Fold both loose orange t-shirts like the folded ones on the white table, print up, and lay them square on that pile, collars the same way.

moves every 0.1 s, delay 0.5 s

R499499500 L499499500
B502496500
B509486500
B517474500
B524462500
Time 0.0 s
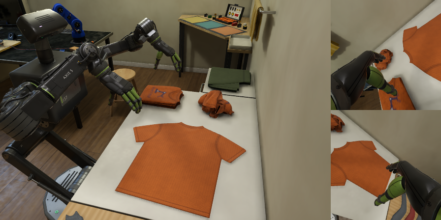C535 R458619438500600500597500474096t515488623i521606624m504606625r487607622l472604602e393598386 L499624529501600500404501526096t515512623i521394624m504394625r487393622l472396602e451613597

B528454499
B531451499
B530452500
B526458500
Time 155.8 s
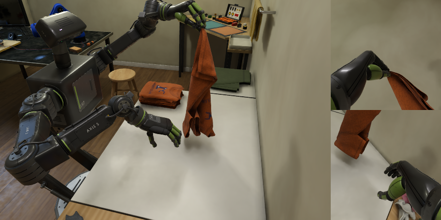C535 R496641412517599502598483510060t515509624i521584625m504584625r488585622l472587610e405617363 L529555465568557453453582532000t513461626i516446626m504450627r488453622l472451609e472582563

hold
hold
hold
hold
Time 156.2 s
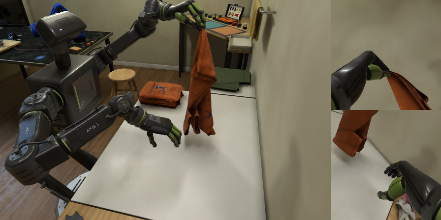C535 R496641412517599502598483510060t515509624i521584625m504584625r488585622l472587610e405617363 L529555465568557453453582532000t513461626i516446626m504450627r488453622l472451609e472582563

hold
hold
hold
hold
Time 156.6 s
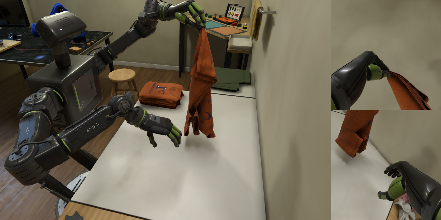C535 R496641412517599502598483510060t515509624i521584625m504584625r488585622l472587610e405617363 L529555465568557453453582532000t513461626i516446626m504450627r488453622l472451609e472582563

hold
hold
hold
hold
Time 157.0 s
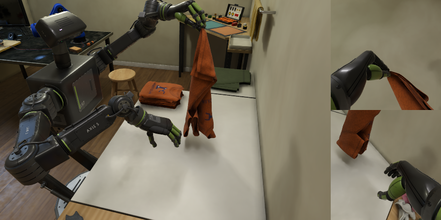C535 R496641412517599502598483510060t515509624i521584625m504584625r488585622l472587610e405617363 L529555465568557453453582532000t513461626i516446626m504450627r488453622l472451609e472582563

hold
hold
hold
hold
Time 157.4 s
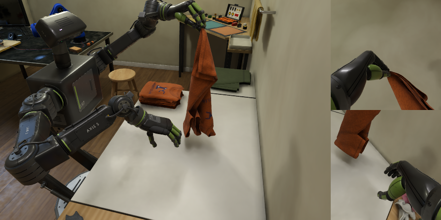C535 R496641412517599502598483510060t515509624i521584625m504584625r488585622l472587610e405617363 L529555465568557453453582532000t513461626i516446626m504450627r488453622l472451609e472582563

hold
hold
hold
hold
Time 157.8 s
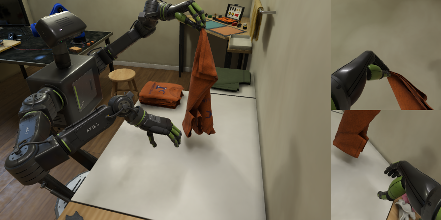C535 R496641412517599502598483510060t515509624i521584625m504584625r488585622l472587610e405617363 L529555465568557453453582532000t513461626i516446626m504450627r488453622l472451609e472582563

hold
hold
hold
hold
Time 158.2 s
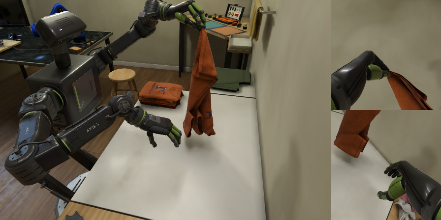C535 R496641412517599502598483510060t515509624i521584625m504584625r488585622l472587610e405617363 L529555465568557453453582532000t513461626i516446626m504450627r488453622l472451609e472582563

hold
hold
hold
hold
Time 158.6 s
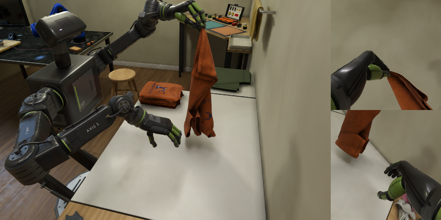C535 R496641412517599502598483510060t515509624i521584625m504584625r488585622l472587610e405617363 L529555465568557453453582532000t513461626i516446626m504450627r488453622l472451609e472582563

hold
hold
hold
hold
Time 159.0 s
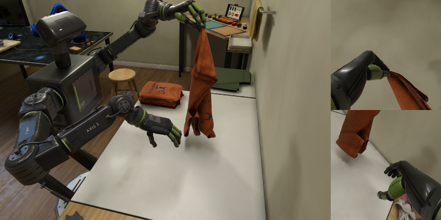C535 R496641412517599502598483510060t515509624i521584625m504584625r488585622l472587610e405617363 L529555465568557453453582532000t513461626i516446626m504450627r488453622l472451609e472582563

hold
hold
hold
hold
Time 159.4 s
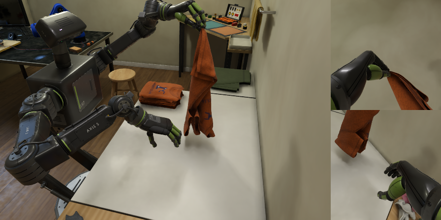C535 R496641412517599502598483510060t515509624i521584625m504584625r488585622l472587610e405617363 L529555465568557453453582532000t513461626i516446626m504450627r488453622l472451609e472582563

hold
hold
hold
hold
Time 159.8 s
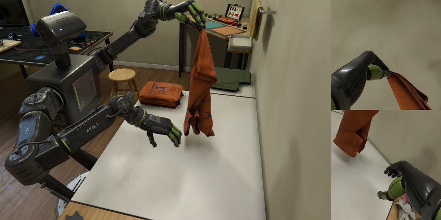C535 R496641412517599502598483510060t515509624i521584625m504584625r488585622l472587610e405617363 L529555465568557453453582532000t513461626i516446626m504450627r488453622l472451609e472582563

hold
hold
hold
hold
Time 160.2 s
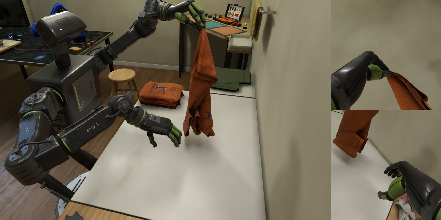C535 R496641412517599502598483510060t515509624i521584625m504584625r488585622l472587610e405617363 L529555465568557453453582532000t513461626i516446626m504450627r488453622l472451609e472582563

hold
hold
hold
hold
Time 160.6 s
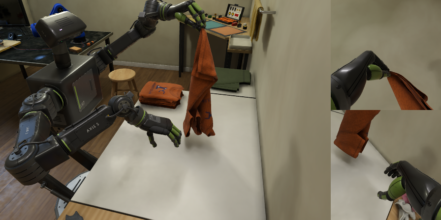C535 R496641412517599502598483510060t515509624i521584625m504584625r488585622l472587610e405617363 L529555465568557453453582532000t513461626i516446626m504450627r488453622l472451609e472582563

hold
R498497503498499499500
R497494505496498498500t500502500i500499500r500499500l500499500
R495490508493497496500t500501500m500499500 L499498502
R495487510490495495500r500498500l500498500
R494486512488494495500t501506500i500497500m500498500
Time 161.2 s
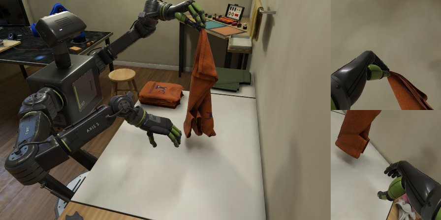C535 R496641412517599502598483510060t515509624i521584625m504584625r488585622l472587610e405617363 L529555465568557453453582532000t513461626i516446626m504450627r488453622l472451609e472582563

R494484513487494494500t500502500m500497500r500498500l500498500
R495484514486494493500t501508500i500496500
R496484515486493493500t500501500i500499500m500498500r500498500l500498500
R496485515486493493500t500504500i500498500
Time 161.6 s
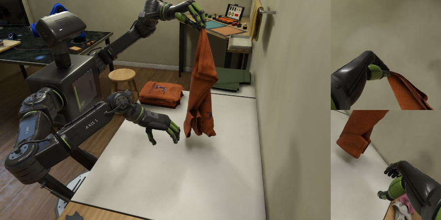C535 R495639414521598495597480515059t515510624i521583625m504584625r488584622l472586610e405616364 L529555465568557453453582532000t513461626i516446626m504450627r488453622l472451609e472582563

R497485515486493494500t500499500i500499500r500498500l500498500
R498485516486493494500m500498500r500498500
R498486515486494493500t500499500m500499500r500498500l500498500
R499486515487494493500t500505500i500498500m500499500
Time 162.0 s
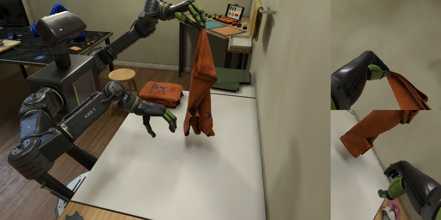C535 R493632418531593479593475528050t515515624i521580625m504581625r488582622l472583610e407613365 L529555465568557453453582532000t513461626i516446626m504450627r488453622l472451609e472582564

R500486516487493494500t500501500m500497500r500498500l500498500
R500485516486493493500t500506499i500496499
R500486516486493493500t499500500i500498500m500497500r500497500l500498500e509488508
R500487516486493493500t500505500i500498500m500499500r500498500
